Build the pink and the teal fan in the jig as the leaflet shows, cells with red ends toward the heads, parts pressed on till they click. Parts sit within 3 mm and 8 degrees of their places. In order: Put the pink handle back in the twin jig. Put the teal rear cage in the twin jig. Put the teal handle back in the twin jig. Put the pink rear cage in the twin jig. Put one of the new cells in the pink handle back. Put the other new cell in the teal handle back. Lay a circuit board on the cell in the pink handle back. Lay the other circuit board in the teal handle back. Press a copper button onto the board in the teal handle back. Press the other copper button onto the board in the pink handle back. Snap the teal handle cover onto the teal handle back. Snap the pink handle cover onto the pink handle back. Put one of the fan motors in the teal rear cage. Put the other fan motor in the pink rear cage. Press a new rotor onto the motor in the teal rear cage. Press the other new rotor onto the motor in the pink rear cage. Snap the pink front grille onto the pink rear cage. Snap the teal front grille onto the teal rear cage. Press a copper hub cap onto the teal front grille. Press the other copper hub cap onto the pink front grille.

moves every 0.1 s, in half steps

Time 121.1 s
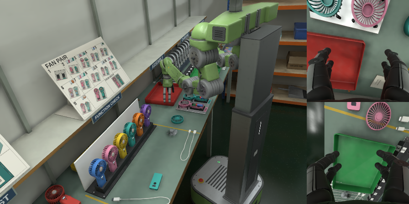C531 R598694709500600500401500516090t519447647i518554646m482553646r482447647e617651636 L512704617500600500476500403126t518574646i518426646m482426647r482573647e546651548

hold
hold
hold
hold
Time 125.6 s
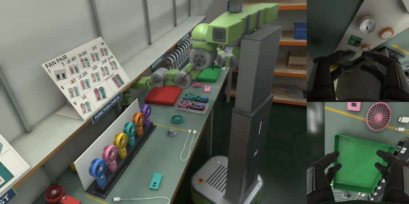C531 R598694708500600500401500516090t519447647i518554646m482553646r482447647e617651636 L440713565503582443600500506015t518515630i518484630m482484631r482515631e501639561

Re500498502 L499520496e493512503
L499526496
L500524498
L502512499502500500500
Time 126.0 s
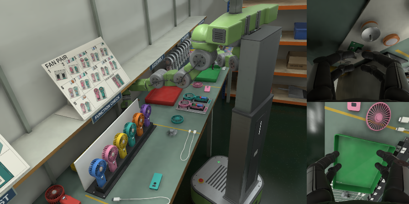C531 R598694708500600500401500517090t519447647i518554646m482553646r482447647e617651636 L440718565504582442600500506015t518515630i518484630m482484631r482515631e500641562

hold
L503500497
Lt500497500i500502500m500503500r500497500
Lt500495500i500505500m500505500r500495500
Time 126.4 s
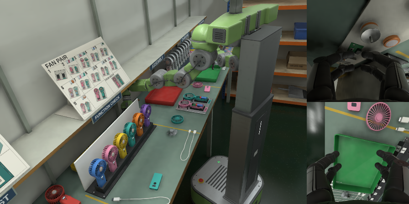C531 R598694708500600500401500517090t519447647i518554646m482553646r482447647e617651636 L440719565503582443600500506014t518515630i518484630m482485631r482515631e500641562

Lt500495500m500505500r500495500
Lt500496500i500505500m500505500r500495500
Lt500502500i500499500m500505500r500495500
Lm500505500r500495500
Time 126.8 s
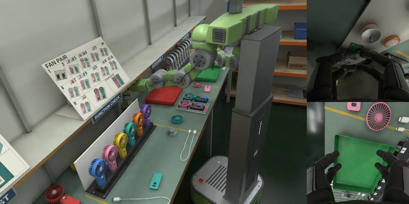C531 R598694708500600500401500517090t519447647i518554646m482553646r482447647e617651636 L440719565503582443600500506008t518512631i518487631m482492631r482508631e500641562

Lm500505500r500495500
Lt500497499i500504498m500502498r500498498
Lt500495498i500507497m500504496r500496496
Lt500495498i500508497m500504496r500496496
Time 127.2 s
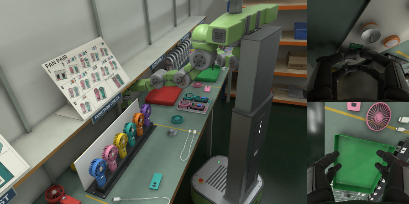C531 R598694708500600500401500517090t519447647i518554646m482553646r482447647e617651636 L440719565503582443600500506005t518510630i518489630m482493630r482506630e500641562

Lt500497499i500505499m500503498r500497498
Li500505498
hold
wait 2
L504482499e504502499
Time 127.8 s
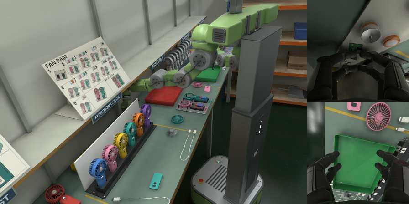C531 R598694708500600500401500517090t519447647i518554646m482553646r482447647e617651636 L440719565503582443600500506005t518510630i518489630m482493630r482506630e500641562

L507468504498504500500m500504498r500496498e515506499
Re500500502 L520462519494522501500t500497499m500503499r500497499e538516505
L540468532487538501500i500503499
L554476543483550502500t500498499m500502499r500498499
